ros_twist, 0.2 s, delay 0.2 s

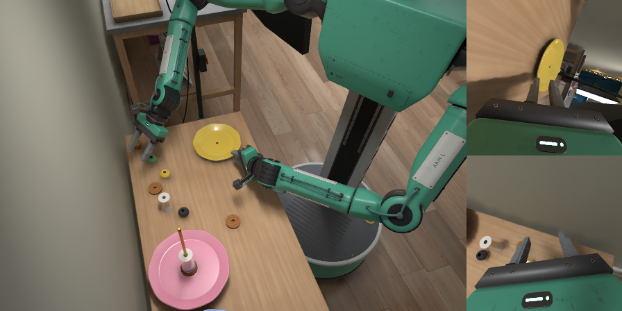R 572 -530 118, 71 -9 -70, -12 -99 1, 60. L 347 -286 59, -25 -82 -51, -15 -49 86, 20. Base. Camera 956 170 1051, -48 -37 -79, -62 79 1

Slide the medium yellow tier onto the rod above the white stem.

right_twist: {linear: {x: 0.000, y: 0.000, z: 0.000}, angular: {x: 0.00, y: 0.00, z: 0.00}}
right_gripper: {position: 0.060}
left_twist: {linear: {x: -0.012, y: -0.038, z: -0.057}, angular: {x: 0.00, y: 0.00, z: 0.00}}
left_gripper: {position: 0.020}
cmd_vel: {linear: {x: 0.000, y: 0.000}, angular: {z: 0.00}}
